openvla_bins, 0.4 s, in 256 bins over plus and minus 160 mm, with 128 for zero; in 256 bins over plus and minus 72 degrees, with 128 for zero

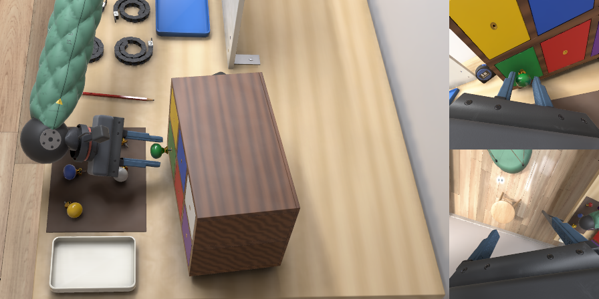R -664 -154 1061, -11 60 80, 78 -44 43, 110. L -135 4 1423, 90 11 43, -11 99 -3, 36. Camera 1222, 10 -60 -80

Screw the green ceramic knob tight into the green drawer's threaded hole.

128 128 128 128 128 128 255 128 128 128 47 118 90 84
